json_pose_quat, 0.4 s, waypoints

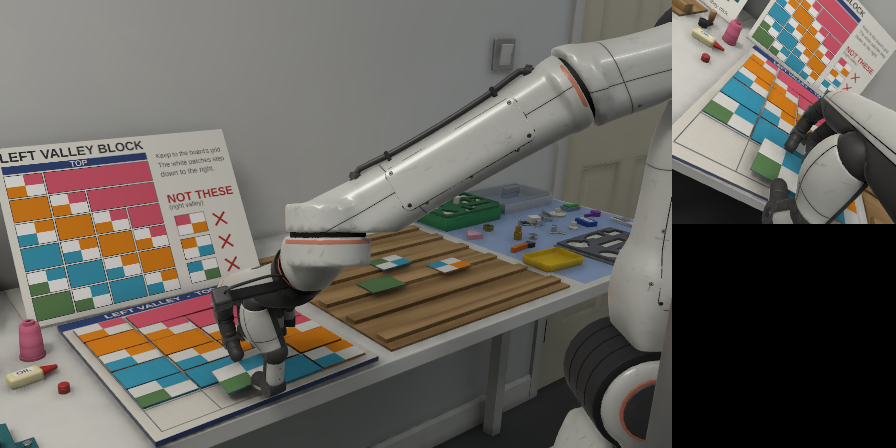R 432 269 30, 13 -4 -99, 99 -8 13, 27, tips 23 32 155, 24 97 156, 9 63 91, -14 60 81, -31 58 74. Base. Camera -243 666 479, 75 -60 -30, -62 -78 2
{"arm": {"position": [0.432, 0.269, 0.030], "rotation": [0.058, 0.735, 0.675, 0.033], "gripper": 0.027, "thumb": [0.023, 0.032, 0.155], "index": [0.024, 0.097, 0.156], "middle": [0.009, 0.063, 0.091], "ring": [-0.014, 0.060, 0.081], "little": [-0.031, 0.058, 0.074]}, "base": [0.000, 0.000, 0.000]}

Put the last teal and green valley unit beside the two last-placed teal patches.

{"arm": {"position": [0.432, 0.284, 0.027], "rotation": [0.049, 0.709, 0.703, 0.040], "gripper": 0.011, "thumb": [0.023, 0.038, 0.154], "index": [0.025, 0.093, 0.155], "middle": [0.009, 0.063, 0.092], "little": [-0.030, 0.058, 0.074]}}
